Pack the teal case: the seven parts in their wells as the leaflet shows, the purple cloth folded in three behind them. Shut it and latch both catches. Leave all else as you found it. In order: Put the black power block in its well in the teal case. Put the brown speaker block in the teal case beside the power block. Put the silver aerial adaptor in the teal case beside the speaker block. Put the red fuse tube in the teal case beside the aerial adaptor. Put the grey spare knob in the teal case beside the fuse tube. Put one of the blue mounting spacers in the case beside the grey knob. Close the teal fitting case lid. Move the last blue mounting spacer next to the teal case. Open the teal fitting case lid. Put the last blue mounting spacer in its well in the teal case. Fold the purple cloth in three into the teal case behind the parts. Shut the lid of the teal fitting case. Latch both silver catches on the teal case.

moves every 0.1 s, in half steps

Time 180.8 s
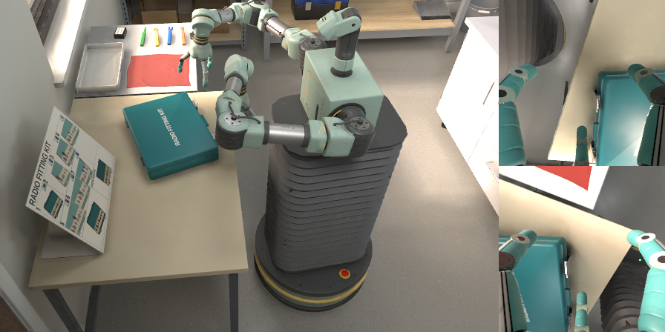C547 R453777641486599503599514492130t500427647i563536646m437536646e513735684 L492777558493599488443486419130t500573646i563464647m436463646e493722495

done
